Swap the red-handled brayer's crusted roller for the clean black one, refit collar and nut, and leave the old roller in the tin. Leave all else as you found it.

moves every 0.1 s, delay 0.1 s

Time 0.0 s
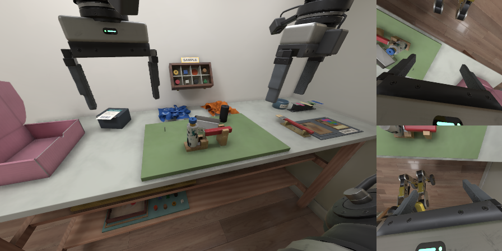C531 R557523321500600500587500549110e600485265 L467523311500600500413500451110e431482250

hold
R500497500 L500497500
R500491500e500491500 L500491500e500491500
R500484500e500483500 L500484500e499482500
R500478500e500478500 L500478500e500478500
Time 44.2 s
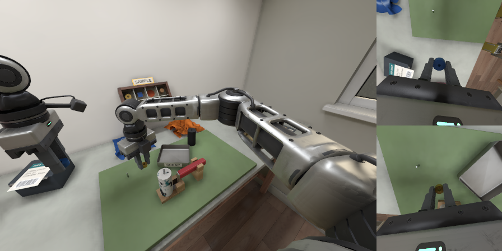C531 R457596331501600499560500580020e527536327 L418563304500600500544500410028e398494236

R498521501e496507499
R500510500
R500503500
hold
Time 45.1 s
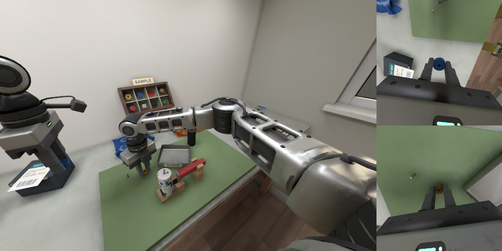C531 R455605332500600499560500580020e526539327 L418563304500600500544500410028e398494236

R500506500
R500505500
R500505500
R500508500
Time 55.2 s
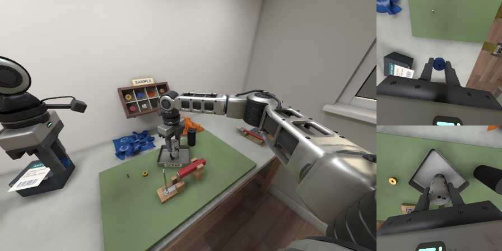C531 R483594356500600500560500580043e549535330 L418564304500600500544500410028e398494237

hold
hold
hold
hold
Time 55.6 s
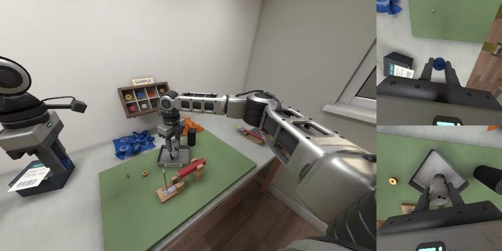C531 R483593356500600500560500580043e550535330 L418563304500600500544500410028e398494236

hold
R500500500500500500516
hold
hold
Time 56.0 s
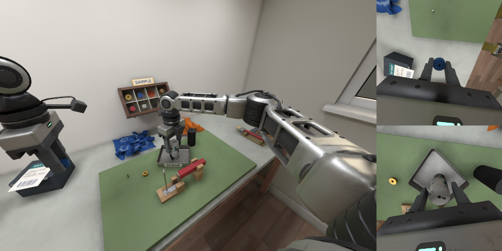C531 R483593356500600500560500580059e550535330 L418563304500600500544500410028e398494236

hold
R500498500
R500490500
R500480500
R501469501
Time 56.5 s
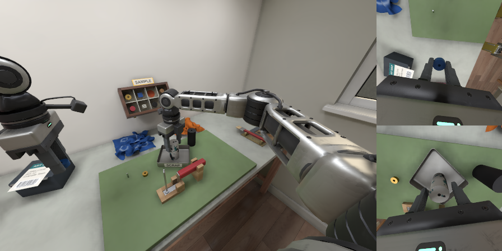C531 R483589356500600500560500580059e550534330 L418563304500600500544500410028e398494236

R504464504
R511472511
R519484521500500500511
R527494530
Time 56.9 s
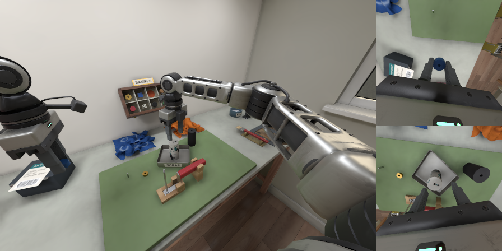C531 R488577361500600500560500580059e552529329 L418563304500600500544500410028e398494236

R532501535e511500499
R532504535e508499499
R529504531e506501499
R522503523e501501501
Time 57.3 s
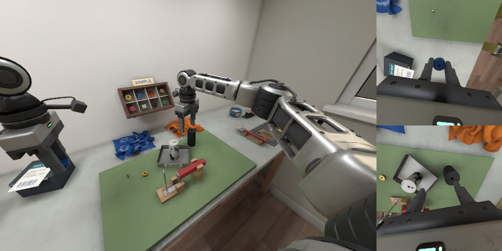C531 R501578376500600500560500580070e555529329 L418564304500600500544500410028e398494236

R514502515
R506500507
hold
R500500500
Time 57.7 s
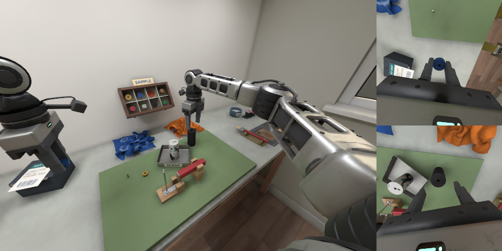C531 R505578380500600500560500580070e556529329 L418563304500600500544500410028e398494236

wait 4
R498508501
R496516502
R496526502
R496531502
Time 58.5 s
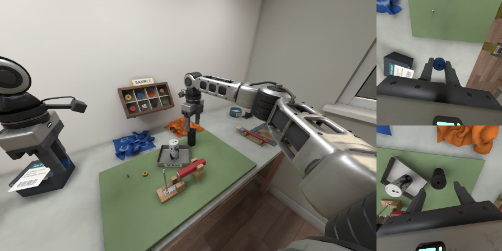C531 R504583380500600500560500580070e554532329 L418563304500600500544500410028e398494236

R498528501
R500520501
R500510500
hold
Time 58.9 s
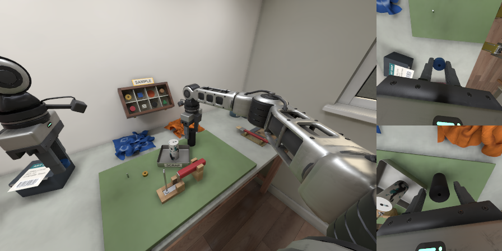C531 R503594381500600500560500580070e554537329 L418563304500600500544500410028e398494236

R500500500
R500500500500500500467
hold
R500500500
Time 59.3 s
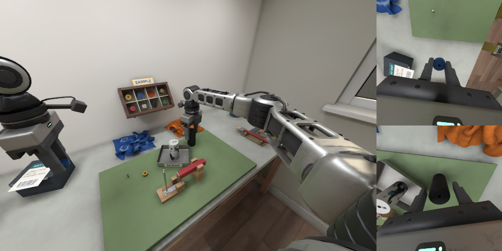C531 R503594381500600500560500580042e554537329 L418563304500600500544500410028e398494236

hold
hold
R500500500500500500493
R500500500500500500504
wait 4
R500491500
R500480499
R499467497e502483499
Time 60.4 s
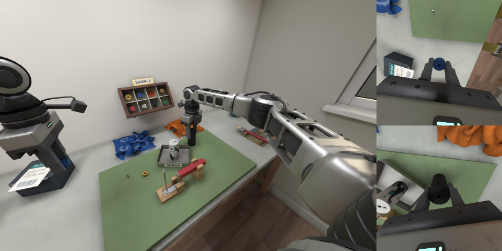C531 R503591381500600500560500580042e554535329 L418563304500600500544500410028e398494236

R497459492e501479500
R493459480e507482498
R489464467e510485498
R487473458e512489497
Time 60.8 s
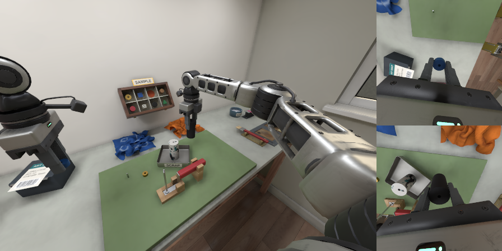C531 R501575374500600500560500580042e557527328 L418563304500600500544500410028e398494236

R485480454e510491497
R484483452
R483483451
R483483451
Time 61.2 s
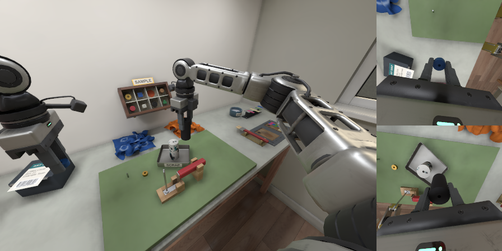C531 R494565354500600501560499580042e560523327 L418563304500600500544500410028e398494236

R483484451
R483484451
R484483452
R484483453e485485499
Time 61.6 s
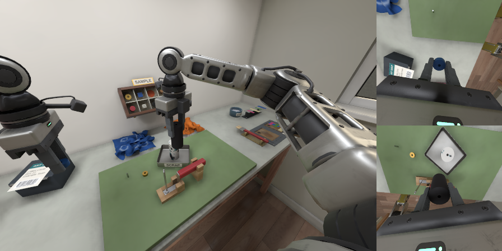C531 R487558333500600501560499580042e556520327 L418563304500600500544500410028e398494236

R484486455e483484498
R487497463
R491508473
R495515486
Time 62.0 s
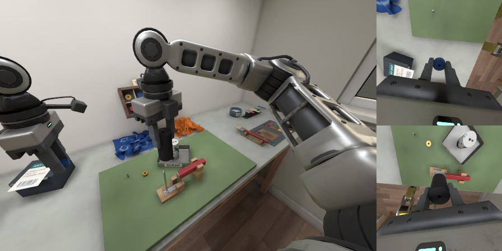C531 R481555315500600500560499580042e550516327 L418563304500600500544500410028e398494236

R498516495
R500510499
R500503500
hold
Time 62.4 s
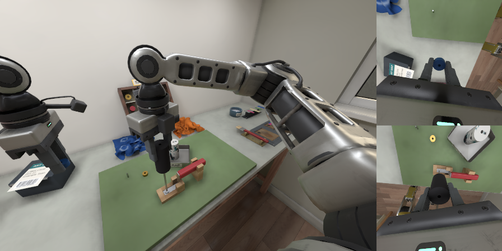C531 R480560312500600500560500580042e550518327 L418563304500600500544500410028e398494236

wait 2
R500500500
R500501500
R500503500
R500505501
R500505500
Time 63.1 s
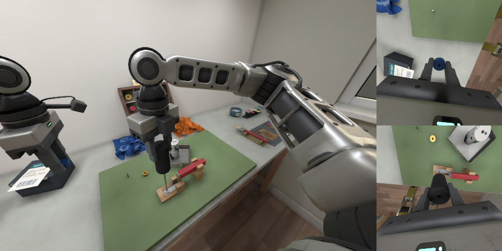C531 R480561312500600500560500580042e550519328 L418563304500600500544500410028e398494236

R500505500
R500505500
R500505500
hold
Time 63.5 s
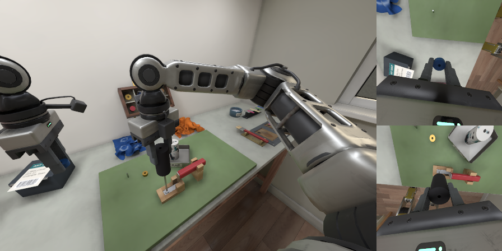C531 R480564312500600500560500580042e550520328 L418563304500600500544500410028e398494236

R500500500
hold
hold
R500507500
R500516500
